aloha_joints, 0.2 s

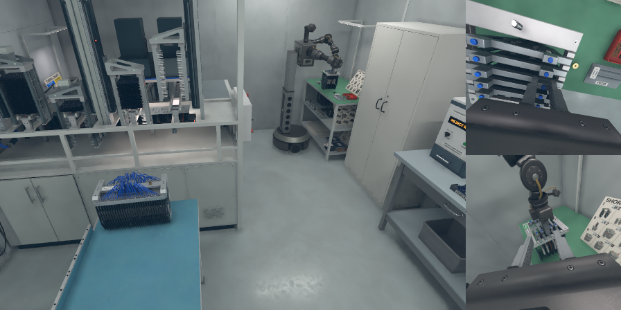R joints 77 69 -100 132 -6 4 -110, 441 -153 382, 30 91 -29, 95 -32 0, 42. L joints 106 -2 -123 95 -55 14 7, 496 23 253, 0 0 -100, 2 -100 0, 23. Torso joints 943. Base. Camera -1268 -3736 1252, 8 86 -51, 99 -10 -1
[1.855, -0.029, -2.147, 1.656, -0.964, 0.236, 0.120, 0.21, 1.350, 1.202, -1.737, 2.307, -0.106, 0.068, -1.918, 0.38, 0.943, 0.000, 0.000, 0.000]

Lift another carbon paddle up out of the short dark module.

[1.890, -0.021, -2.126, 1.672, -0.983, 0.263, 0.127, 0.00, 1.349, 1.203, -1.737, 2.309, -0.106, 0.067, -1.919, 0.38, 0.943, 0.000, 0.000, 0.000]
